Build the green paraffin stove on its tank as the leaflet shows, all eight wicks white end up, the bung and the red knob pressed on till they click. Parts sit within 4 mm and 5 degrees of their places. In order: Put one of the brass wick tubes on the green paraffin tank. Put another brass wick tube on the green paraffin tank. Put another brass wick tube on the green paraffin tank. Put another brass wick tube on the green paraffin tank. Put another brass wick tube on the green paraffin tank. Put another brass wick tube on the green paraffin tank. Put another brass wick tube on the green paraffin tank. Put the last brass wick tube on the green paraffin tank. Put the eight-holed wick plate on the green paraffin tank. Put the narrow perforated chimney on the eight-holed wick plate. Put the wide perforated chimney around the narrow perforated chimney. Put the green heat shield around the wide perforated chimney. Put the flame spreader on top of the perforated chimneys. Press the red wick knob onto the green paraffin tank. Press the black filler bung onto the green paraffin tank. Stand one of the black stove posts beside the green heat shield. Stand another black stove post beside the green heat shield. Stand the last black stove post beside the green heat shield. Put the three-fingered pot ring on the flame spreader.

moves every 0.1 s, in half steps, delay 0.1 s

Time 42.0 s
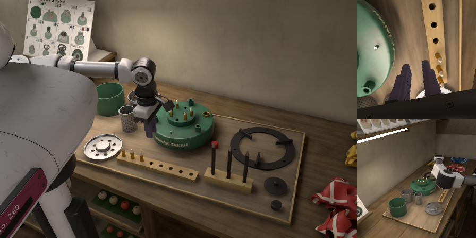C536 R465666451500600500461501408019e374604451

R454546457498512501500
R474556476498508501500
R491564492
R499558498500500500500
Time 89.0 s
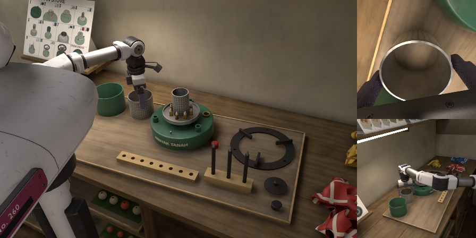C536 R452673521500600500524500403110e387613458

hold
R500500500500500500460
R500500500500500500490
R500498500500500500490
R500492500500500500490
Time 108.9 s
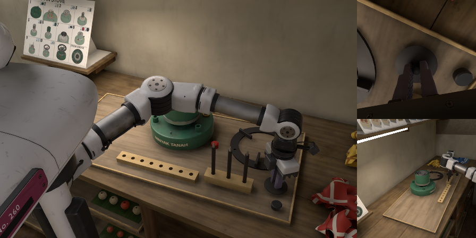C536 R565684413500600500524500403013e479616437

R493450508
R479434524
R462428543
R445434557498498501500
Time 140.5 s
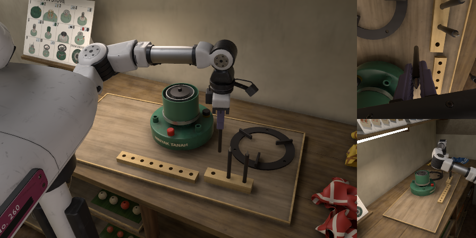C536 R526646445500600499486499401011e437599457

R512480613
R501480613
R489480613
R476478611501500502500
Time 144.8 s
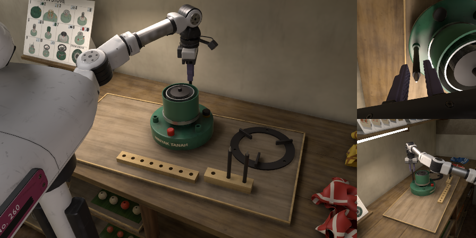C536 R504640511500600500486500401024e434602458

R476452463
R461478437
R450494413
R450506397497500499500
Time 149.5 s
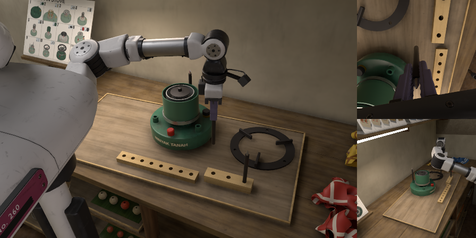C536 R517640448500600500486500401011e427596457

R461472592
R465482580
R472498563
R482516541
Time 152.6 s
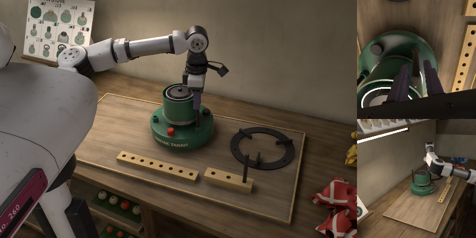C536 R508645469500600500486500401024e419600460

R501426497
R511440482500502500500
R523466464500506500500
R539490440500514500500
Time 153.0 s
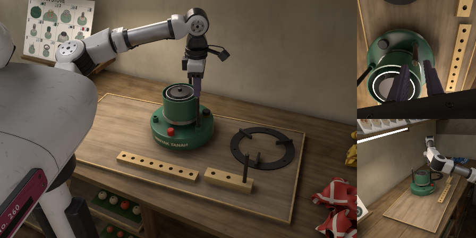C536 R509633467500600500485500401024e421595458

R548504424500522500500
R552512414500526500500
R553514412500528500500
R554516413500528500500
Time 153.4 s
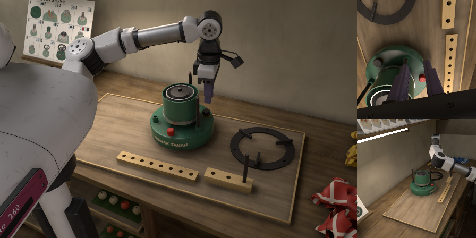C536 R519633450500600500469500405024e432594456

R554516413500526500500
R554516413500526500500
R554516413500526500500
R552522414500528500500
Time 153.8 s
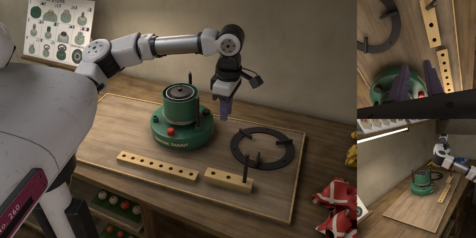C536 R529636434500600500454500411024e442595453

R550528418499526498500
R540540433499520498500
R528552452500514500500
R514562476
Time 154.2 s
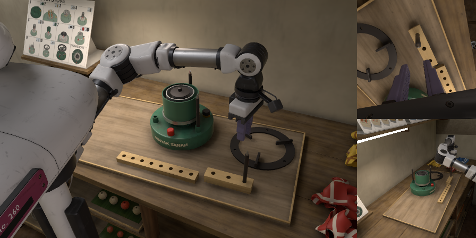C536 R540644417500600500438500422024e457599449

R505568493
R499574498499500498500
R499572498
R500550500
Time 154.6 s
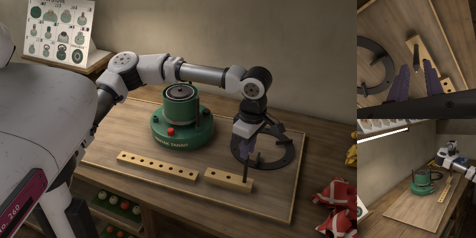C536 R541658415500600500436500423024e458606450

R500520500
R500504500
hold
hold
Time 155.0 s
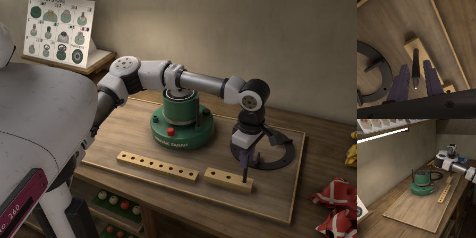C536 R541663415500600500436500423024e458607451

R500500500500500500476
hold
hold
hold
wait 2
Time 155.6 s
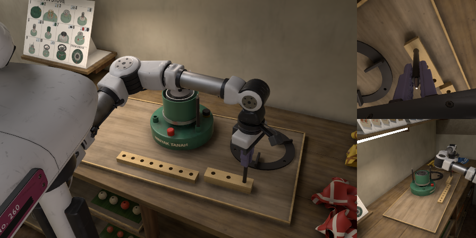C536 R541663415500600500436500423011e458607451

R500494500
R500484500
R500466500
R501448502
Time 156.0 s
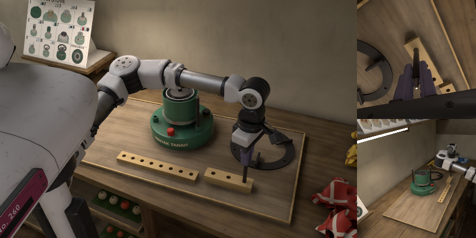C536 R541659415500600500436500423011e458606450

R488440507500502500500e488480500
R466446517500504500500
R442460531500508500500
R421470543498512501500
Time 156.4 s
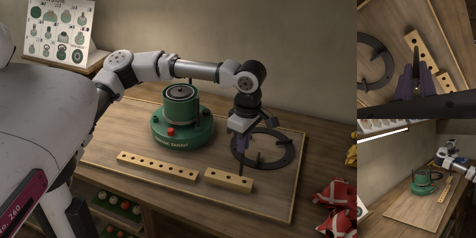C536 R535649418501600500434501425011e451602452

R410476552498516501500
R407480559499516503500
R409482562501518502500
R413482564500518500500
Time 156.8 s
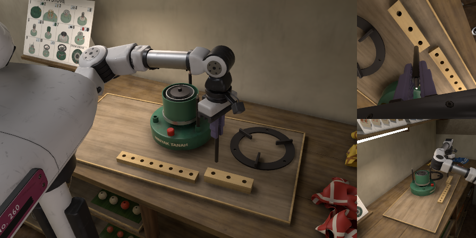C536 R516644430500600500426500433011e431601459

R416482570498518501500
R418482573498518501500
R421482576501518502500e412500500
R422480577501518502500e412486491
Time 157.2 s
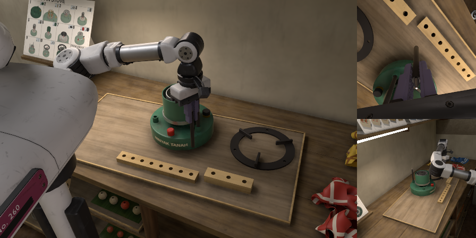C536 R499641445501600500417500444011e411603461

R426480580501518502500e420490489
R430482582500518500500e431500489
R434484586498518501500e437486483
R436482590498518501500e446484483
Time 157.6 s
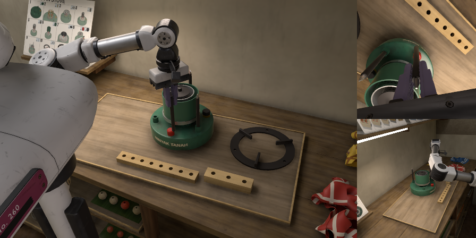C536 R484637462500600500411500455011e396601458

R439482591500518500500e458496487
R444488590503518501500
R454496580501514502500e478504494
R464508565501508502500e483490491
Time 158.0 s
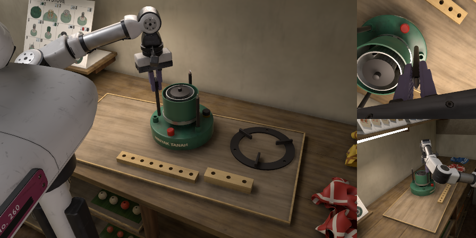C536 R472634480500600500406500466011e389601456

R478520543e486490492
R490532519e489502497
R498532504e491510501
R502520499
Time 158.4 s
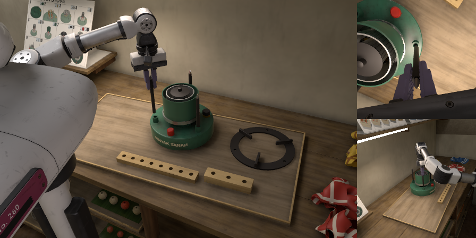C536 R469640486500600500405500468011e386601455

R502506499
R500502500
hold
hold
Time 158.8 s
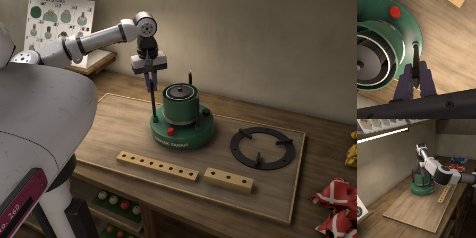C536 R469641486500600500405500467011e386601455

hold
R502502499
R503506501
R503512501
R500518500
R499524498
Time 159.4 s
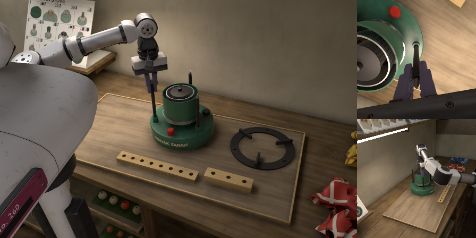C536 R470643486499600500405500467011e386602456

R499528498
R500522500
R500514500
hold
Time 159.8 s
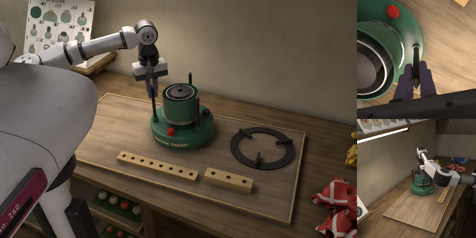C536 R470647486500600500405500467011e386605456

hold
hold
R500500500499500498513
hold
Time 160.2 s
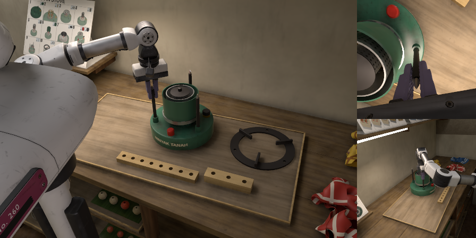C536 R470648486500600500405500467011e385605456

hold
hold
hold
hold
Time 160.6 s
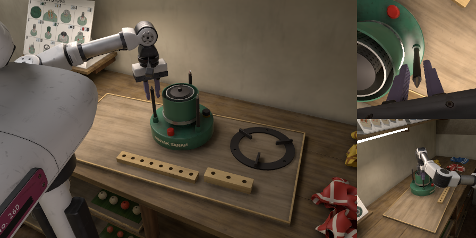C536 R470648486500600500405500467024e385605456

R500490500
R500472500
R500448500
R500428500
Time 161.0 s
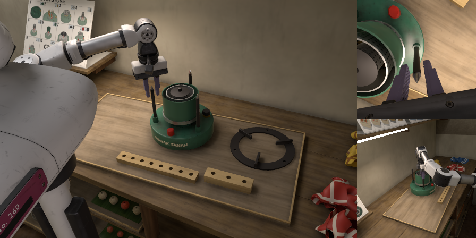C536 R470644486500600500405500467024e386604456

R507428492500502500500
R515448478501504502500
R530478455501508502500
R546504432500512500500
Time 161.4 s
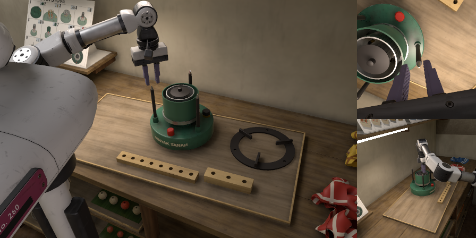C536 R473632481500600500405500470024e389597454

R559524422500516500500
R565536421500520500500
R570542425497522499500
R573544430497522499500
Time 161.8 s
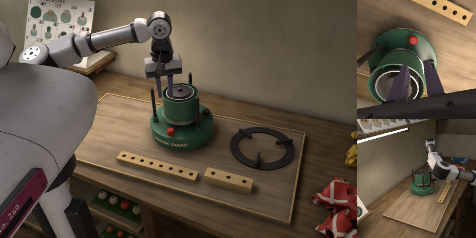C536 R486638465500600500401500483024e397598457

R579546436500522500500
R581548440500522500500
R585546446499522498500
R587546454499522498500
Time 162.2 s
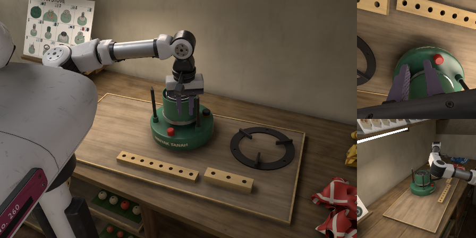C536 R502648452500600500400500499024e413602460

R593548460500524500500
R595548468500524500500
R596548474500522500500
R598546482502522499500
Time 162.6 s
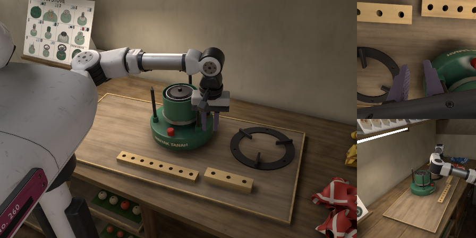C536 R519656446499600500401499514024e428605460

R600546489502522499500
R602544496499522498500
R601546504499522498500
R598546510502520499500
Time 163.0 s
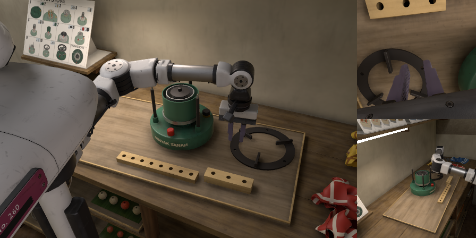C536 R543667444499600499405500531024e454613454

R587546510502516499500
R569546511502510499500
R544544512501506497500
R518538508
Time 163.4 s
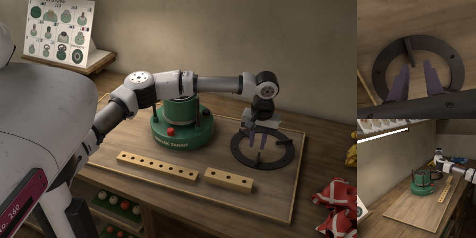C536 R558677445499600500408499540024e468620447

R505524504
R498512501
hold
hold
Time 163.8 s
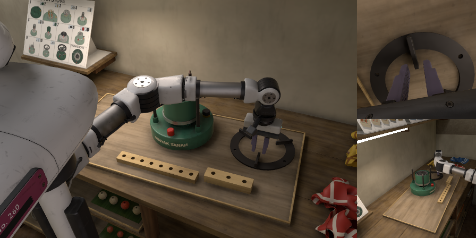C536 R558680446500600500408500540024e468621447

R501500502
hold
hold
R503510501
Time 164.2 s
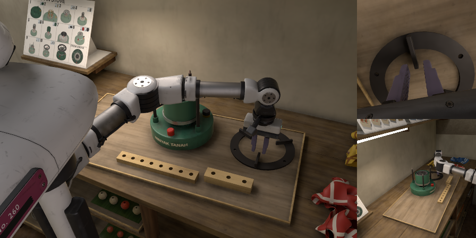C536 R558680446500600500408500540024e468621447

R505522501
R503536501
R500542500
R500532500
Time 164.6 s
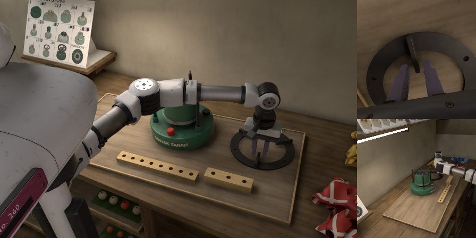C536 R559687446500600500408500539024e468625447

R500516500
R500504500
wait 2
R500500500500500500476
hold
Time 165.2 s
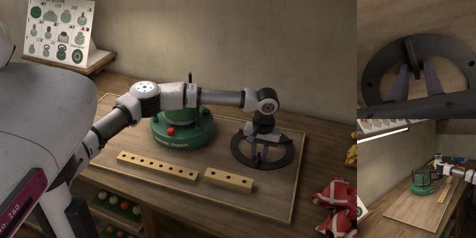C536 R559689446500600500408500539024e468626447

hold
hold
hold
hold
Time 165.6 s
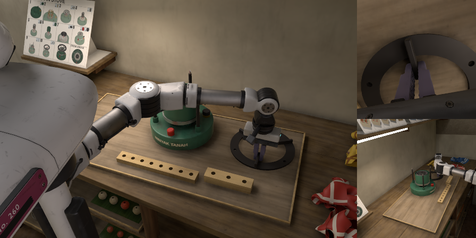C536 R559689446501600500408501539008e468626447

R500496500
R500490500
R500478500
R502464499
R501442502
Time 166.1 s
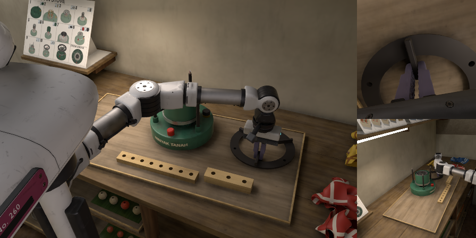C536 R559685446500600499408500539008e468624447

R499414503
R494394506
R490386506
R482384508503498501500
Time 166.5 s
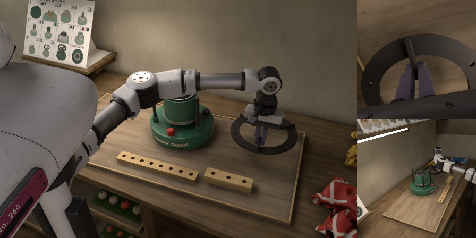C536 R558666447500600499408500540008e467614447

R474386511
R462390518
R450396522
R437406527
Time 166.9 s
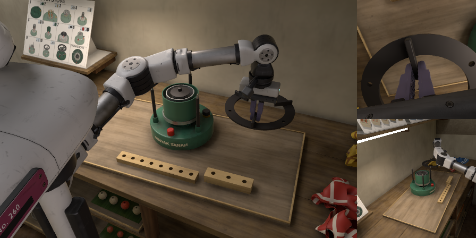C536 R550643450500600500408500539008e461603447

R423420531
R412436535
R402452538500500500500
R397468541
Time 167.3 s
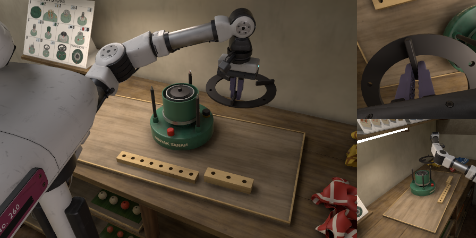C536 R532630457500600500408500539008e445596453

R393482543
R392488544
R391490543
R391492543
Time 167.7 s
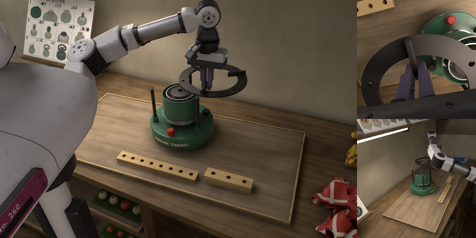C536 R513627465500600500408500539008e429595457

R393496543
R406504538
R425514530500500500500
R453522518
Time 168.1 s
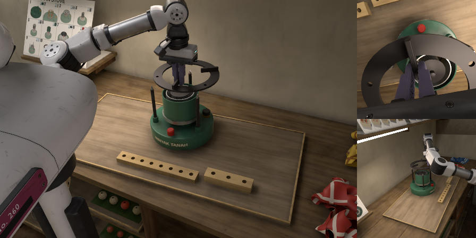C536 R491628473500600500408500539008e406598458

R477528509
R495526503502500499500
R500514500
R502502499
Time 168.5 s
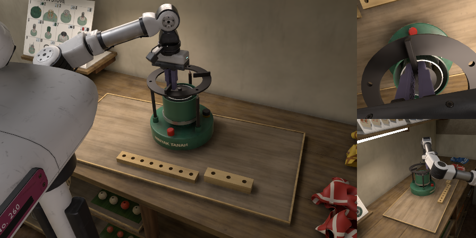C536 R488633475500600500408500539008e402600459

hold
hold
R500504500503500498500
R502510499
R500514500
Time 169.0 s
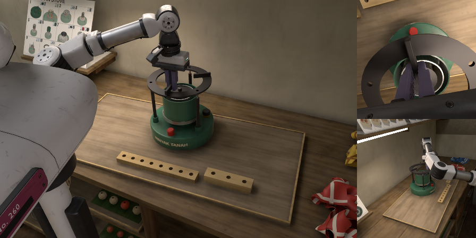C536 R488634475500600500408500539008e402601459

R501514502
R500514500
R500512500
R500508500
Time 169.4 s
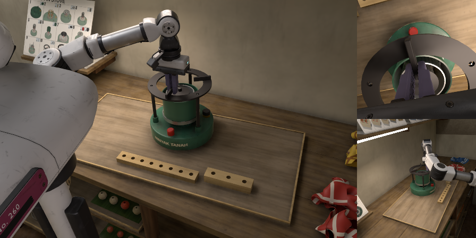C536 R488637475500600500408500539008e401602459

R500504500
hold
hold
R500496500502500499500
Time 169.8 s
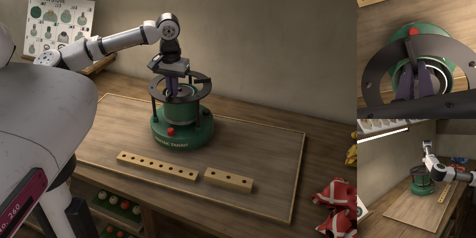C536 R488639475501600500408500539008e401603460

hold
hold
hold
R500500500500500500526
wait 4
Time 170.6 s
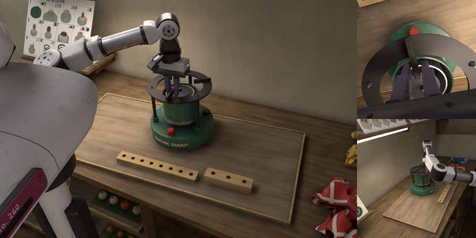C536 R488639475501600500408500539025e401603460

hold
R500496500
R500486500
R500470500
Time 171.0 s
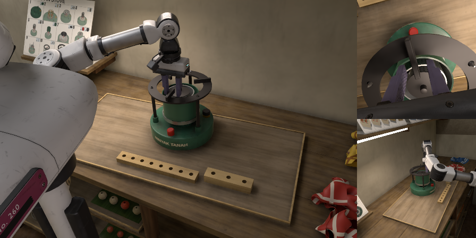C536 R488638475501600500408500539034e401603459

R500452500
R495444487
R485446462
R472452435
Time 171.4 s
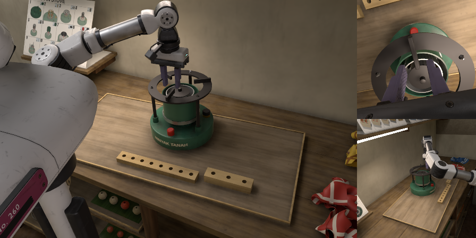C536 R487629473501600500408501539034e402599458

R463460415
R459466406
R462470406e460476479
R468476421e467476480
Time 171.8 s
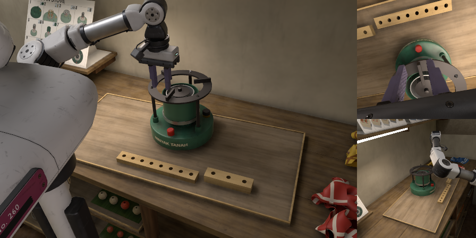C536 R479620453501600501408500539034e393593454

R477484444
R486492469
R495496487
R500498496499500498500
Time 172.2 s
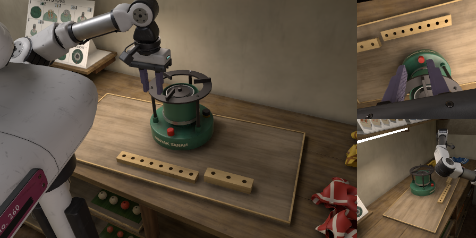C536 R475618445500600501408500539034e390590452

hold
R500502500500500500500
hold
hold
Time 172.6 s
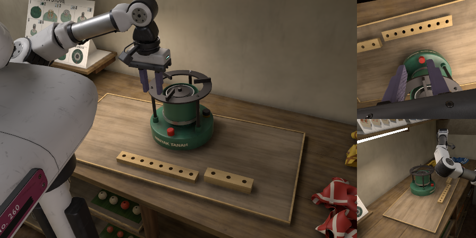C536 R475618445501600501408501539034e390590452

hold
hold
hold
hold
